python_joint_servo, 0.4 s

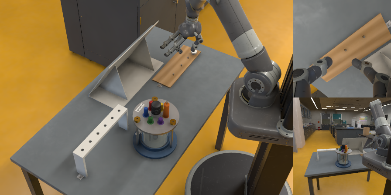R joints 23 36 -37 109 19 55 -121, 392 -397 123, 5 4 -100, 88 47 6, 45, tips 0 -35 175, 30 122 159, 0 33 178, -30 124 157. Torso joints 750. Base. Camera 291 1197 1431, 13 -67 -73, -98 -19 0
arm.servo_j([0.399, 0.623, -0.638, 1.895, 0.337, 0.958, -2.119])
arm.gripper.move(0.045)
arm.move_thumb(0.000, -0.035, 0.175)
arm.move_index(0.030, 0.122, 0.159)
arm.move_middle(0.000, 0.033, 0.178)
arm.move_ring(-0.030, 0.124, 0.157)
torso.move(0.750)
base.move(0.000, 0.000, 0.000)

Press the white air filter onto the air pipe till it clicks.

arm.servo_j([0.573, 0.802, -0.628, 1.720, 0.428, 0.978, -2.094])
arm.move_index(0.030, 0.126, 0.156)
